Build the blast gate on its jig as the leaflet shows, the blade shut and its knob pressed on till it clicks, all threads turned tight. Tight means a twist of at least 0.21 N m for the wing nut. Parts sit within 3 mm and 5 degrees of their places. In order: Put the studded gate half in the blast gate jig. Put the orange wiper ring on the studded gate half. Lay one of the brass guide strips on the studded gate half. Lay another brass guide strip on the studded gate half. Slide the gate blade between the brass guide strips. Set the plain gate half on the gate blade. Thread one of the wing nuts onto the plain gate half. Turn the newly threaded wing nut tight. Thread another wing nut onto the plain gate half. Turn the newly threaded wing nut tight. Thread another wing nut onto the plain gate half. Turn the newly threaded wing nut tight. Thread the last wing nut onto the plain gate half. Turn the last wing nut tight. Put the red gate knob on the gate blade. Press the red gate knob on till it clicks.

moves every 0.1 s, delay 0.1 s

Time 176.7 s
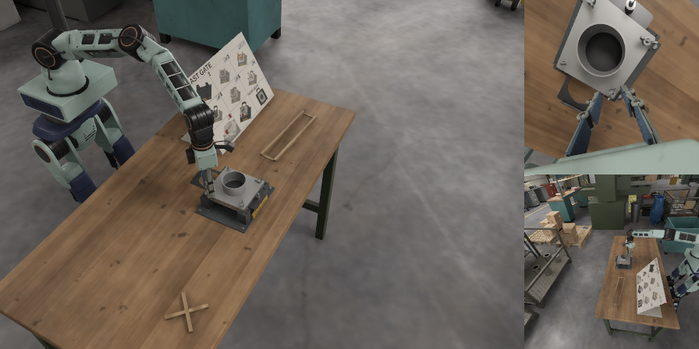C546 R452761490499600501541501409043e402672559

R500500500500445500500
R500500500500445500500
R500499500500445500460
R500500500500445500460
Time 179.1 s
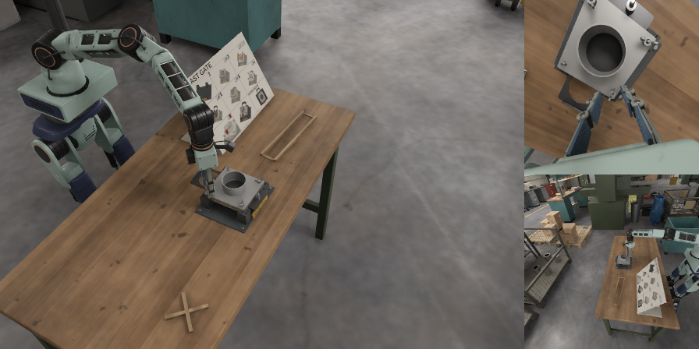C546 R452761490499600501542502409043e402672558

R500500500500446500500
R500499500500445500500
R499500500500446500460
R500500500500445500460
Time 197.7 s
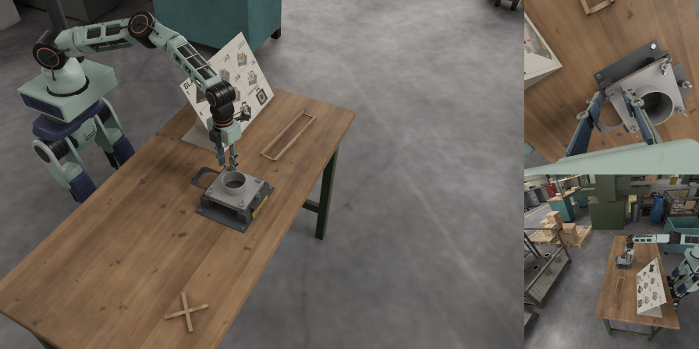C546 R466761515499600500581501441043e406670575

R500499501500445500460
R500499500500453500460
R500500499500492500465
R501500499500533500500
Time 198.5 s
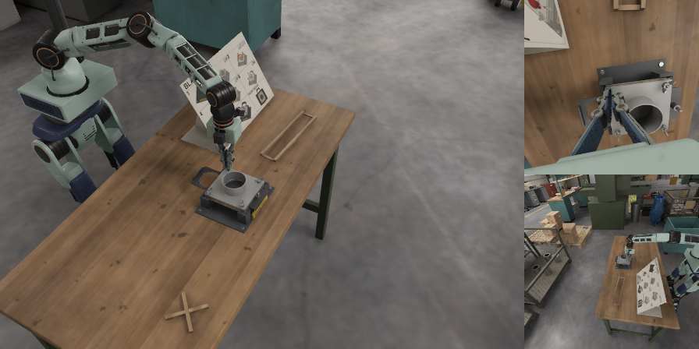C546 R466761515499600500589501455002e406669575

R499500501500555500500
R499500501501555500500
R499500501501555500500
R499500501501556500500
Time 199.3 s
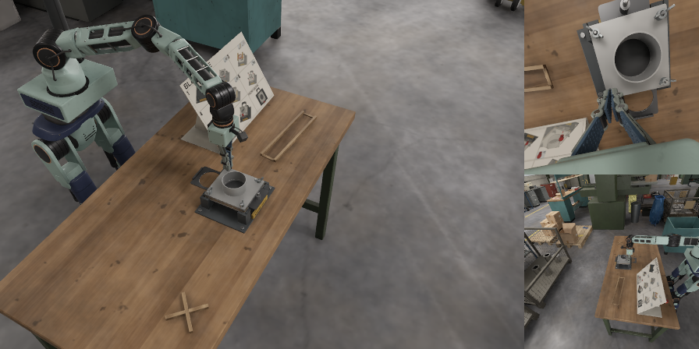C546 R466761514500600501447501415002e408675578

hold
hold
R500500502500477500537
R500500502500453500500
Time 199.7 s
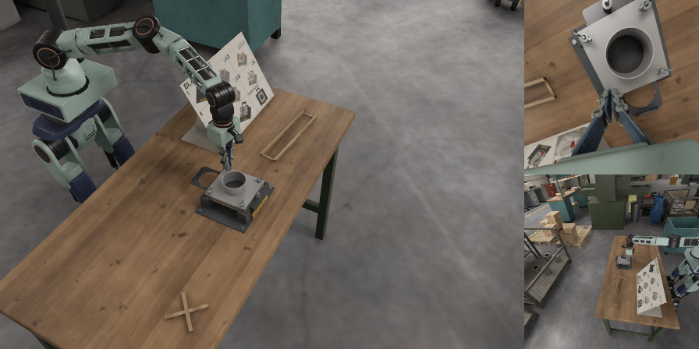C546 R466761514499600501439500421002e408676579

R500500501500445500500
R500501499500445500500
R500501499500445500500
R500499500500445500500
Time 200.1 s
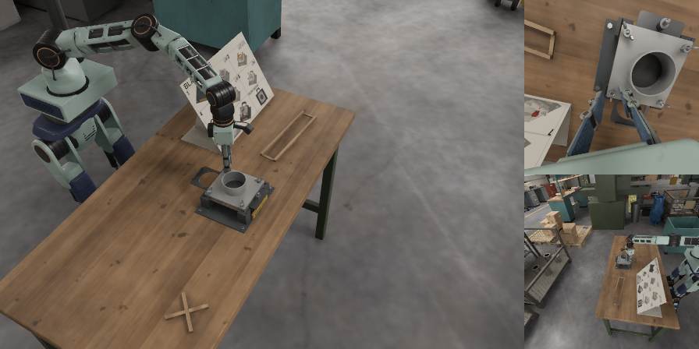C546 R466761515499600501500501400034e407673577

R500499500500445500500
R500500500500445500500
R500500500500445500500
R500499500499445500460
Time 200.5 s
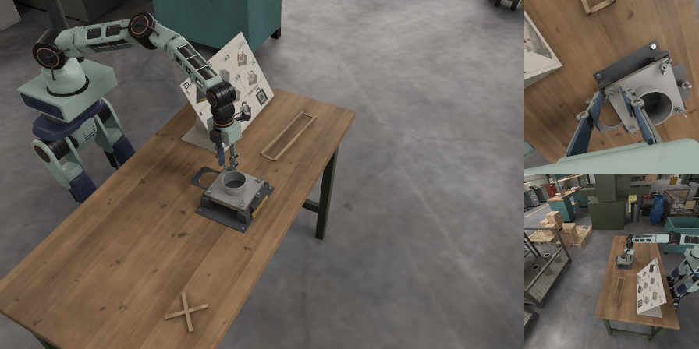C546 R466761515499600501581502442043e406671575

R500499499499444499460
R500500500500453500460
R500500500500491500500
R501500500501533500500
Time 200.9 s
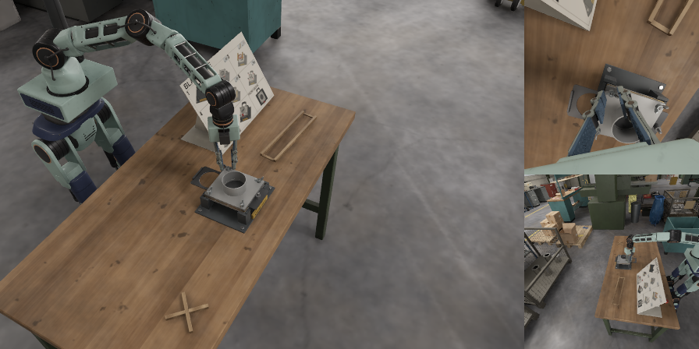C546 R466761515499600500599501517022e405667574

R500500500501552500500
R500500500500556500500
R500500500500556500500
R499500501501556500500
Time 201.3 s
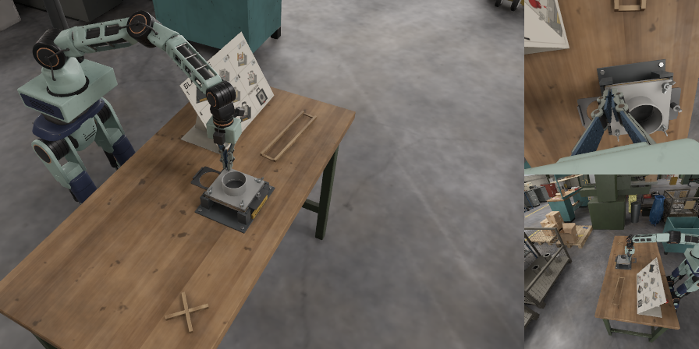C546 R466761515499600500594501465003e406670575

R499500501501555500500
R499500501501555500500
R499500501501555500500
R499500501501556500500
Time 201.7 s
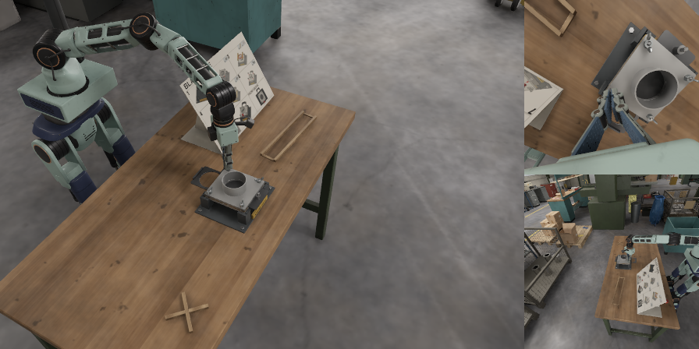C546 R466761515499600501527501404002e407672577

R499500501501556500500
R499500501500548500537
R499500501500508501500
R500500501500467500500e500501500
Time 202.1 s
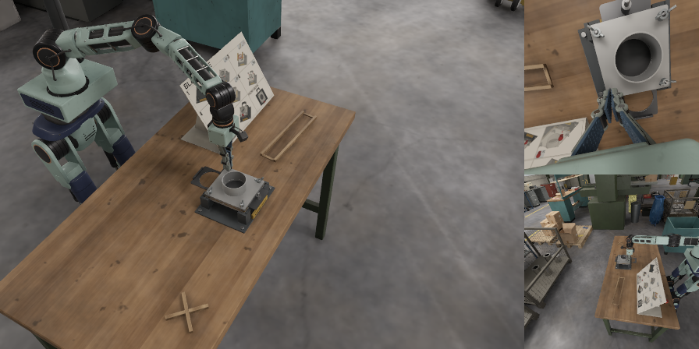C546 R466761514500600501450501414004e407674578

R500500499500448500500
R500501500500445500500
R500500500500445500500
R500500500500445500500
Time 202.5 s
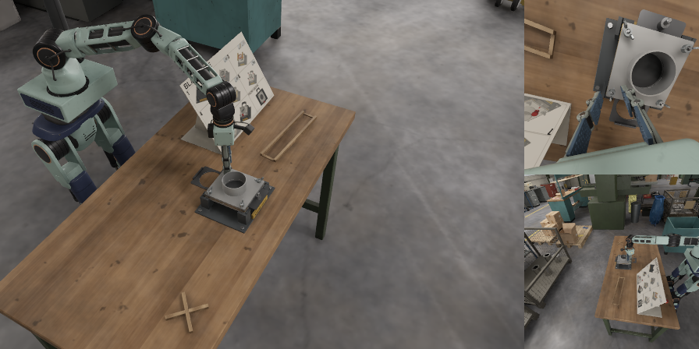C546 R466761515499600501511501401043e407674577

R500499500500445499500
R500499500500445499500
R500500500499445500500
R500500499499446500460
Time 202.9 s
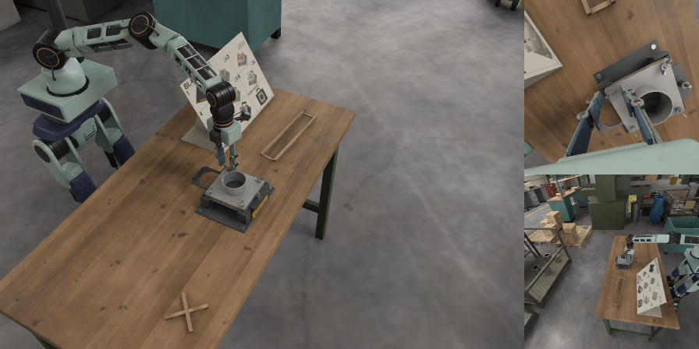C546 R466761515499600501582501442043e406671576

R500500500500444500460
R500500500500451500460
R501500500500492500466
R500499500500533500500
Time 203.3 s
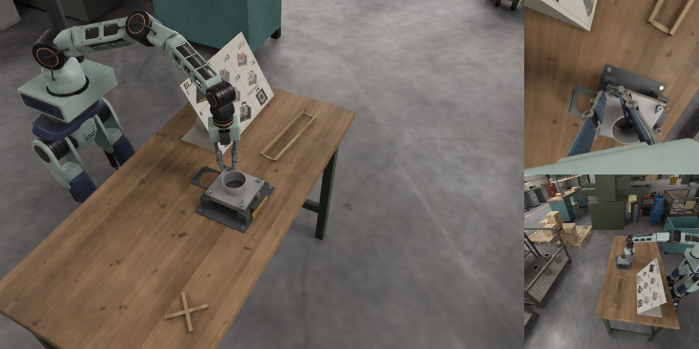C546 R466761515499600500598501517025e405668574

R500500500500552500500
R500499500500556500500
R500499500500556500500
R499499501500556500500
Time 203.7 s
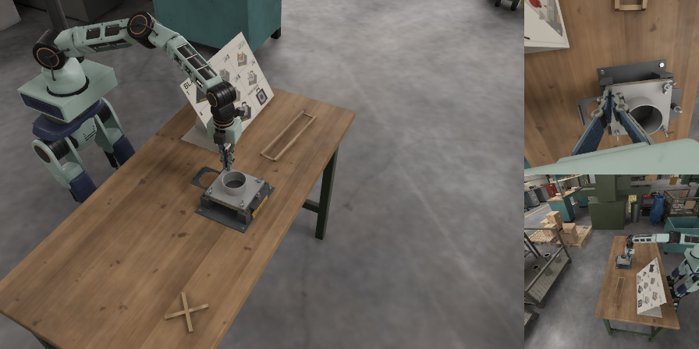C546 R466761515499600501590502456002e406670575

R499499501500556500500
R499499501501556500500
R499499501501555500500
R499500501500556500500
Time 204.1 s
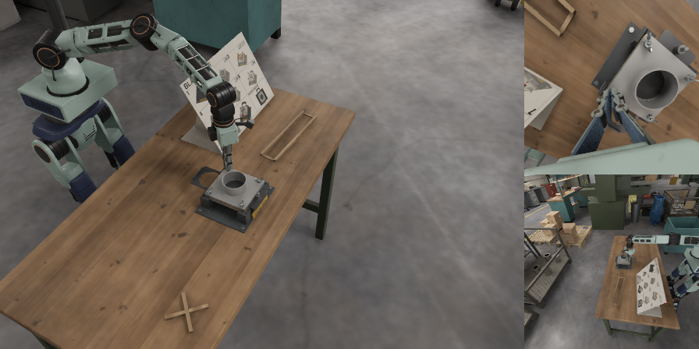C546 R466761515499600501526501404002e407673576

R499500501500555500500
R499500501500551500500
R499500501500531500500
R499500501500511500500
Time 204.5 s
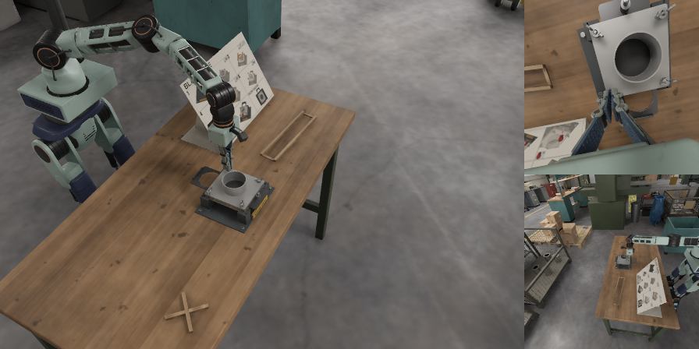C546 R466761514499600501447500415002e408675578

hold
hold
R500499501500476500537
R500499501500453500500
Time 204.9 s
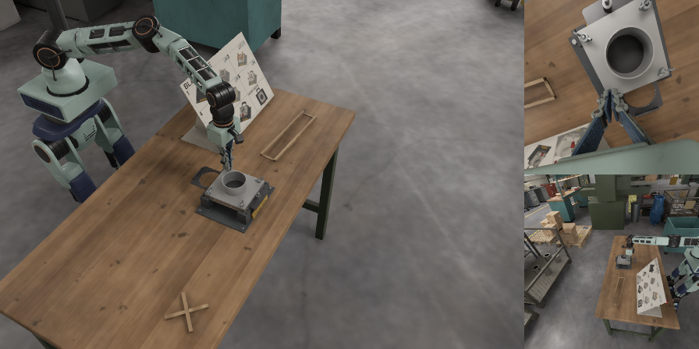C546 R466761514499600500439500421002e408675578

R500499501500445500500e499497499
R499500500500444500500
R500501500500444500500
R500500499500445500500
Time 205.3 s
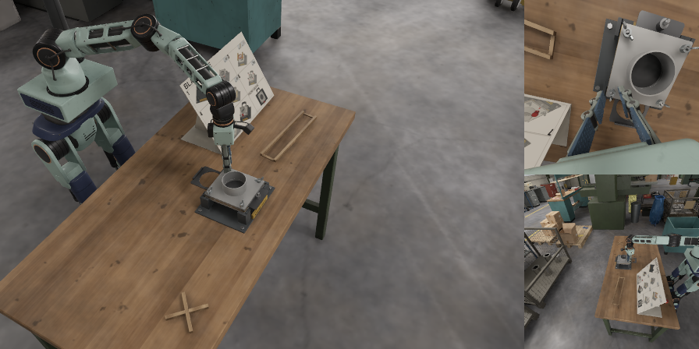C546 R466761515499600501511501401038e407673578

R500500500500445500500
R500500500500445500500
R500500500499445500500
R500499500499445500460
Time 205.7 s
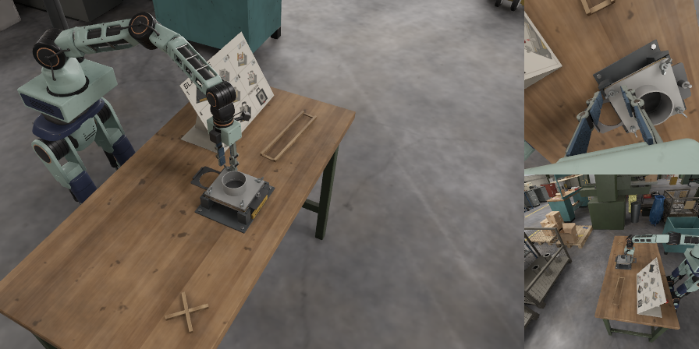C546 R466761515499600501581502442043e406671575

R500499500500444500460
R500500500500453500460
R500500500500492500465
R500500500500533500500
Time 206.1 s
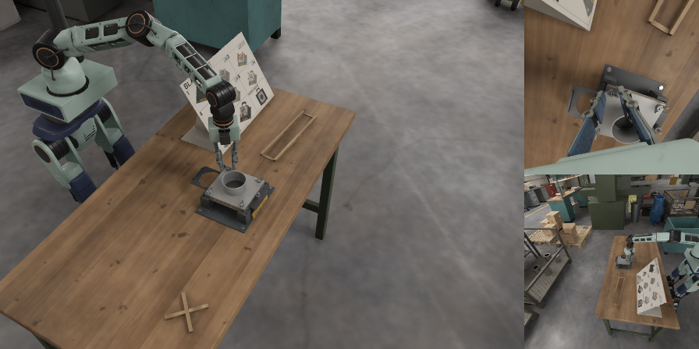C546 R466761515499600500599501517026e405668574

R500500500501552500500
R500500500501556500500
R500500500500555500500
R500500500500556500500
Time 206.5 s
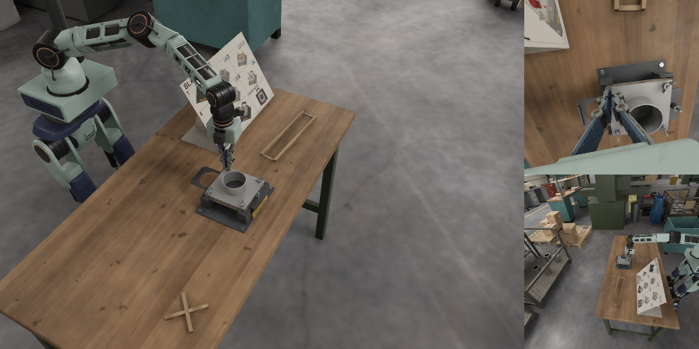C546 R466761515499600500590501455002e406670575

R499500500501555500500
R499500500501556500500
R499500501500555500500
R499500501500555500500
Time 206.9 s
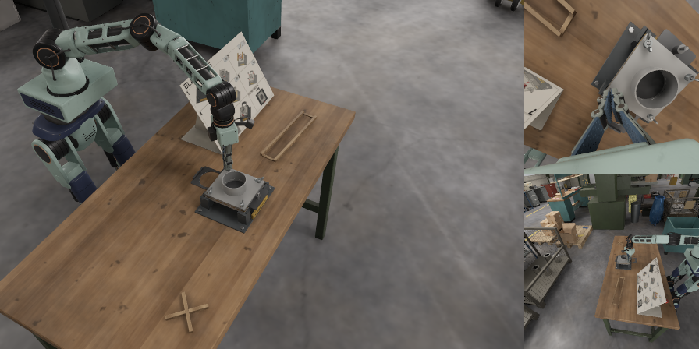C546 R466761515499600501526501403002e407673576

R499500501501555500500
R499500501501547500537
R499500501500509500500
R500500501500467500500e500500499
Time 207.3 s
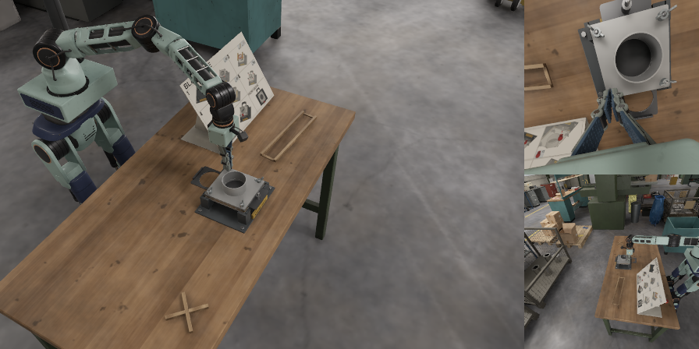C546 R466761515499600501450501414007e408675578

R500500500500448500500
R500500499499445500500
R500499500499445500500
R500500500500445500500
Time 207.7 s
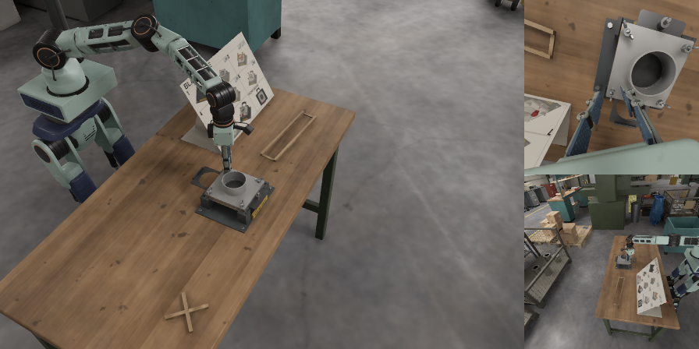C546 R466761515499600501511501401043e407673577

R501500499500445500500
R500500499500445500500
R500500500500446500500
R500499500500445500460
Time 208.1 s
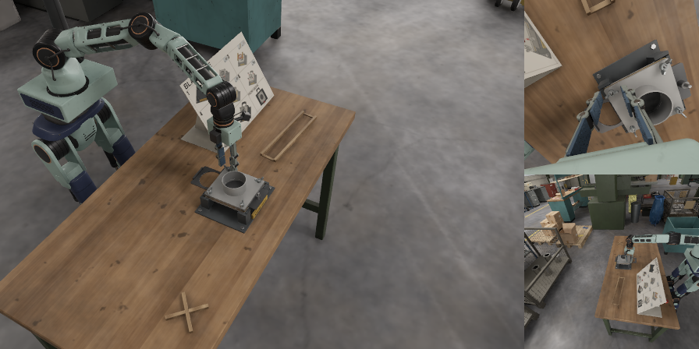C546 R466761515499600501582502442043e406671575

R500499500500445500460
R500500500500453500460
R500500500500492500467
R500500500500533500500
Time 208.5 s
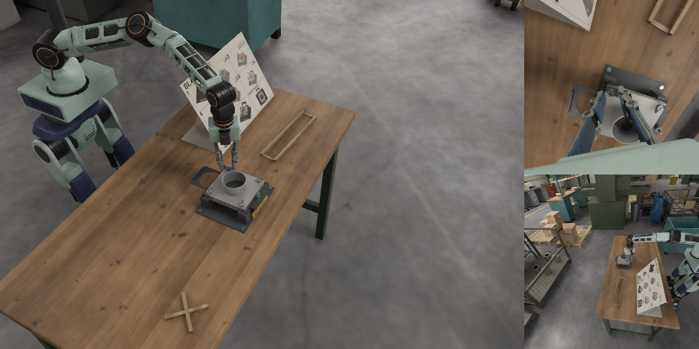C546 R466761515499600500599501517026e405668573

R500500501500552500500
R500500501500555500500
R500500501500555500500
R500500501500555500500
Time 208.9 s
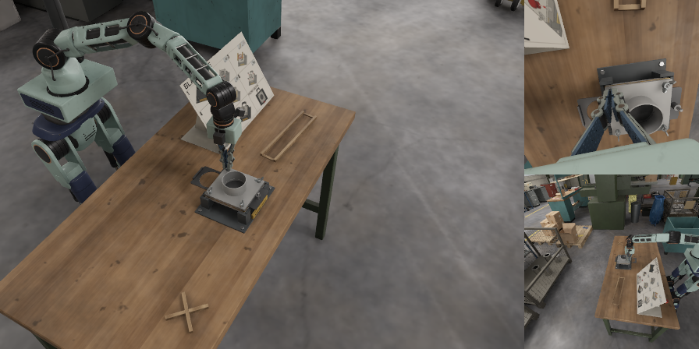C546 R466761515499600501589502455002e406670575

R500500501500555500500
R500500501500555500500e503508505
R500500501500555500500
R500500501500555500500
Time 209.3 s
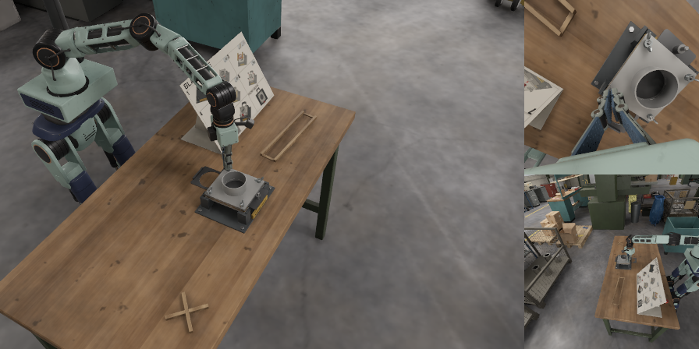C546 R466761515499600501536501407002e407673577

R500500501501555500500
R500500501501551500500
R500500501500533500500
R500500501500512500500
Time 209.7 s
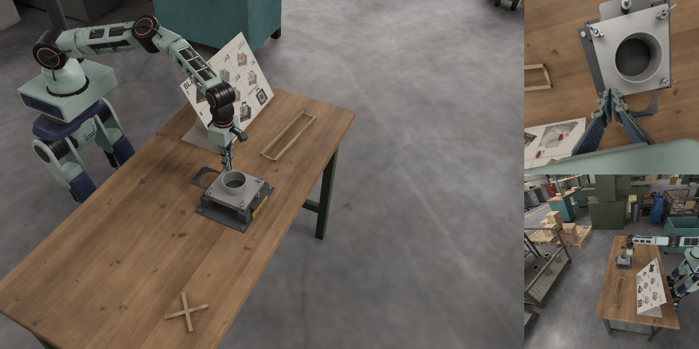C546 R466761515499600501448501415002e408675578

hold
hold
R500500501500476500537
R500500501500453500500
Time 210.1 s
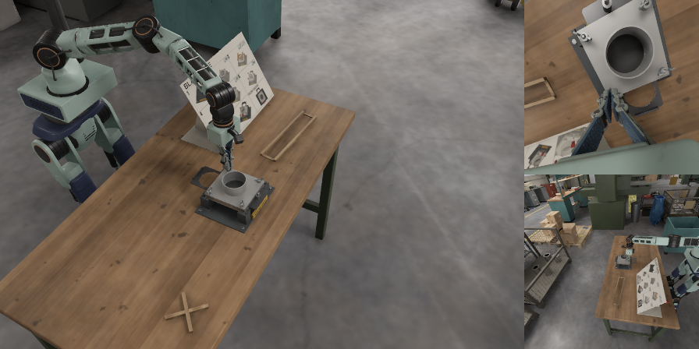C546 R466761515499600501439500421002e408675578

R500500501500444500500
R500500499500444500500
R500500499500445500500
R500500499500444500500e498497499
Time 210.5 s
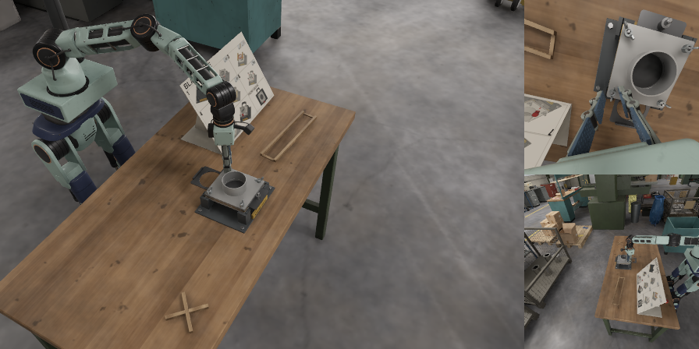C546 R466761515499600501511501401038e407673577

R500499499500444499500
R500500500500446500500
R500499499499446500500
R500500500499444500460
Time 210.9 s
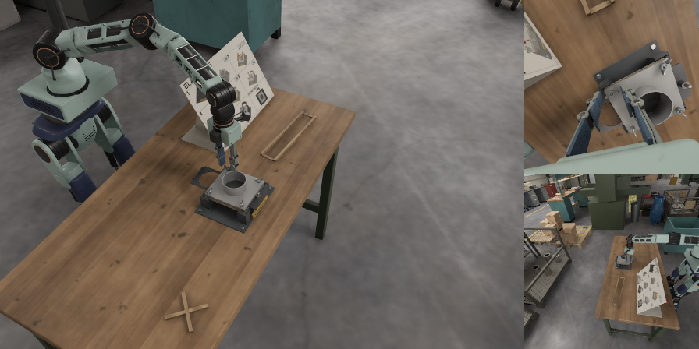C546 R466761515499600501581502441043e406671576

R500500500500445500460
R500500500500453500460
R500500500500491500464
R500499500500532500500
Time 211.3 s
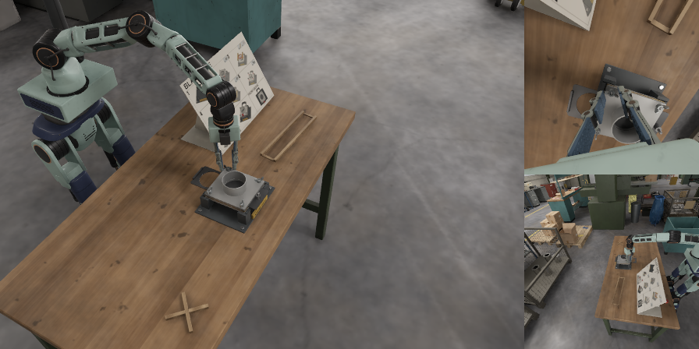C546 R466761515499600500599501517026e405668574

R500499500500552500500
R500500500500555500500
R500500500500556500500
R499500500500555500500
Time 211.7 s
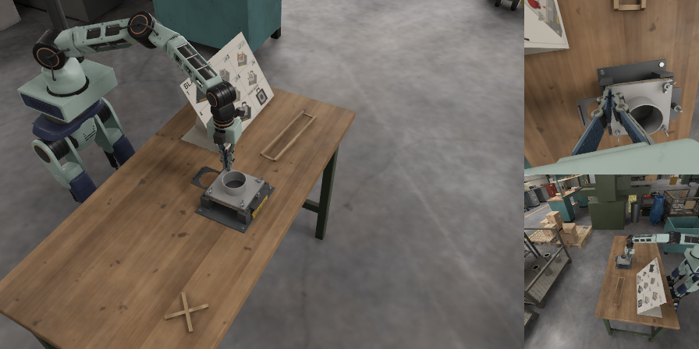C546 R466761515499600500589501455002e406670575

R499500500500556500500
R499500500501555500500
R499500501501555500500
R499500501500555500500
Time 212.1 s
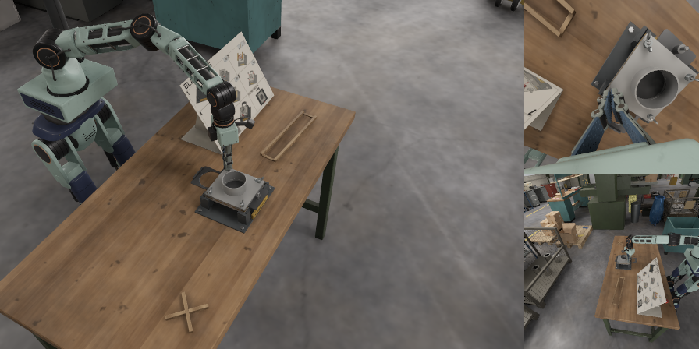C546 R466761515499600500536501407002e407673577

R499500501500555500500
R499500501500547500537
R499500501500509500500
R500500501500467500500
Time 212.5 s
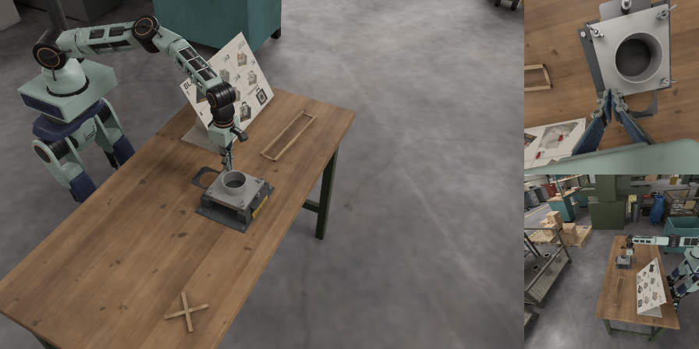C546 R466761515499600501449500414007e408675578

R500500499500449500500e499498498
R500499499500444500500
R500500500500444500500
R500500500500445500500
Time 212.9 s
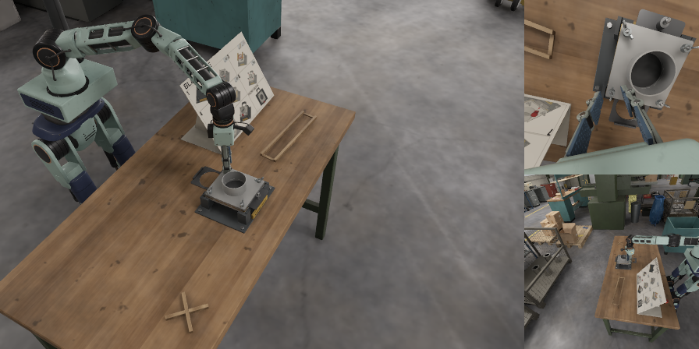C546 R466761515499600501511501401043e407674577

R500500500500445500500
R501499500500444499500
R500499500500444499500
R500500500499445500460
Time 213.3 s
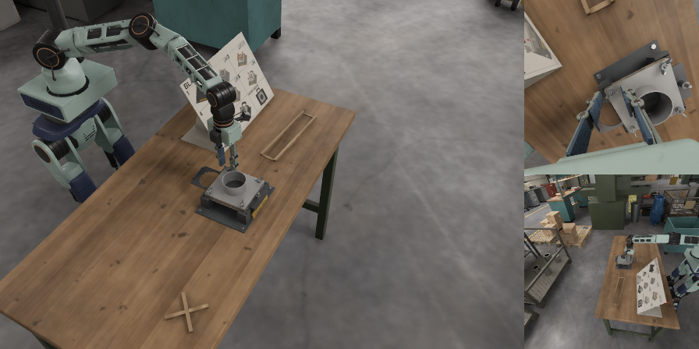C546 R466761515499600501581501442043e406671576

R500500500499446500460
R500500500500453500460
R500500499500491500500
R500499500500533500500
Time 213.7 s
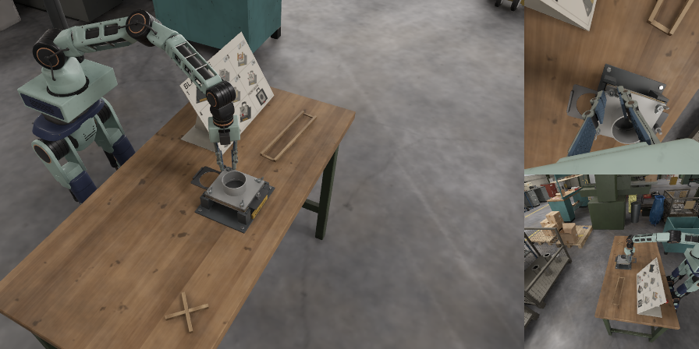C546 R466761515499600500599501517023e405668574

R500500500500552501500
R499499500501555500500
R499499500501556500500
R499500501500555500500
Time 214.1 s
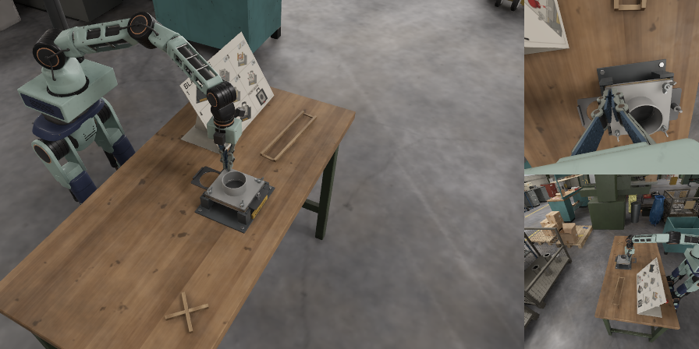C546 R466761515499600501589501455002e406670575

R500500501500555500500
R499500501500555500500
R499500501501555500500
R499500501501555500500
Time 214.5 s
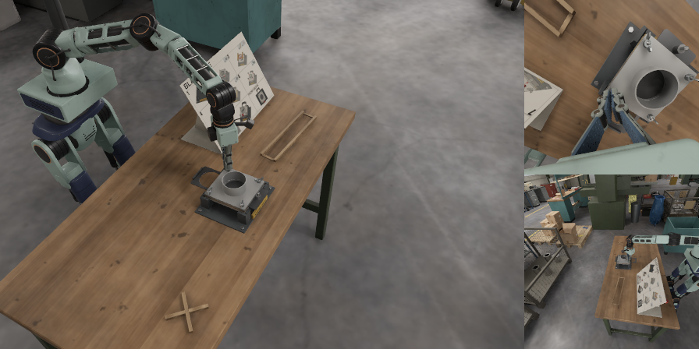C546 R466761515499600500526501403002e407673577

R500500501501556500500
R500500502500551501500e502508505
R500500502500532501500
R500500502500511500500
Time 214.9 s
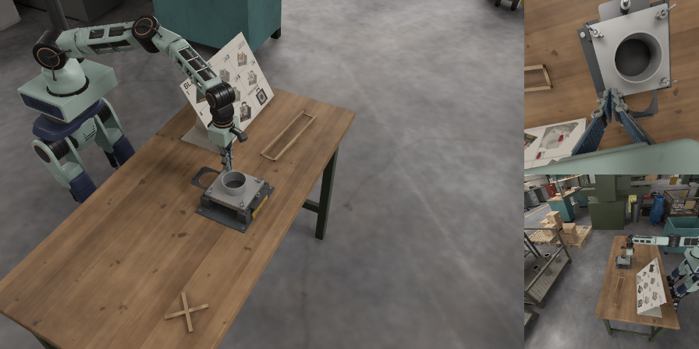C546 R466761514499600501447500415002e408675578

R499500502501502500500
hold
R500500502501495500537
R500500502500476500500
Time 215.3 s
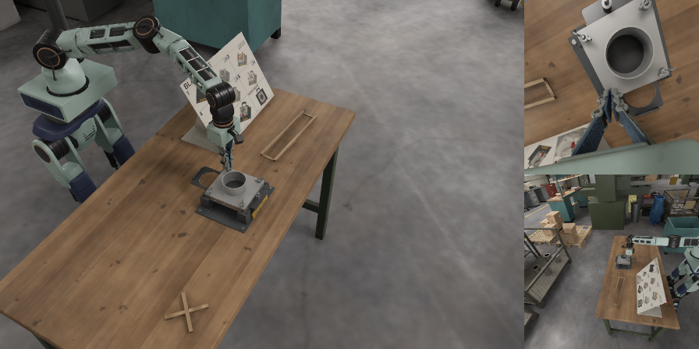C546 R466761514499600501439500421002e408676579

R500500500500455500500
R500500499500446500500
R500499499500446500500
R500499500500445500500
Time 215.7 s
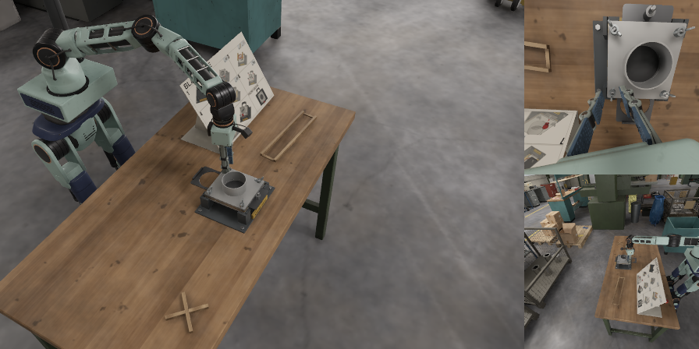C546 R466761515499600501480501402037e407674577

R500500500500445500500
R500500500500445500500
R500499500499444499500
R500499500499445499500e499494499
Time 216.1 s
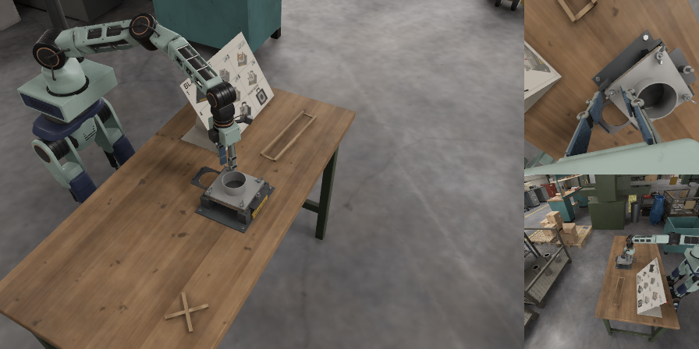C546 R466761515498600501567502426043e407672576

R500500500500446500460
R500500500500445501460
R500500499499451500460
R500500500500479500500
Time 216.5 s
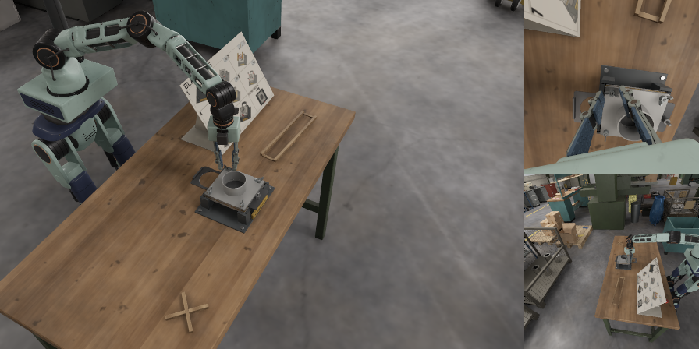C546 R466761515499600500600501501029e406669574

R501500499500510500500
R500500499500525500500
R500500499500527500500
R500500499500527500500
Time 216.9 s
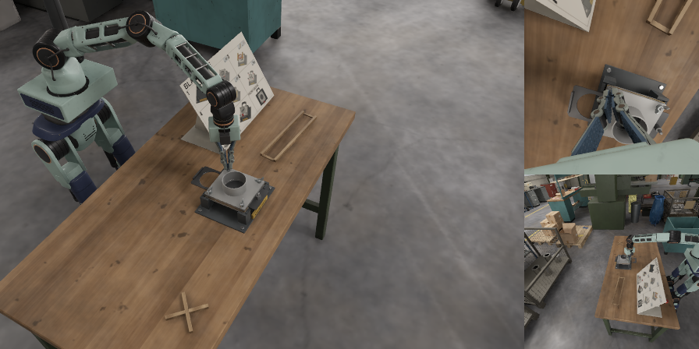C546 R466761515499600500600501503003e405669575

R499500499500527500500
R499500499500528500500
R499500499500526500500
R499500499500517500500
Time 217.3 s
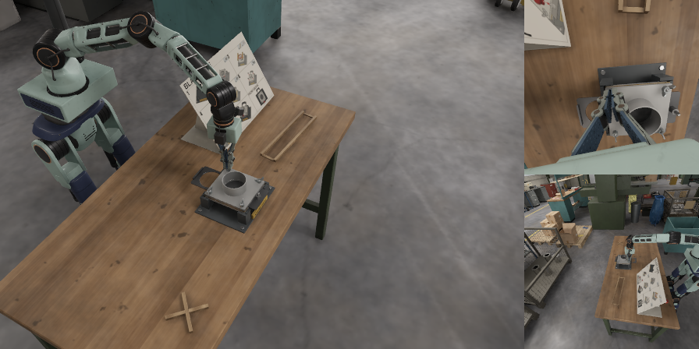C546 R466761515499600500594501465002e406670575

hold
hold
R498500499500502500537
hold
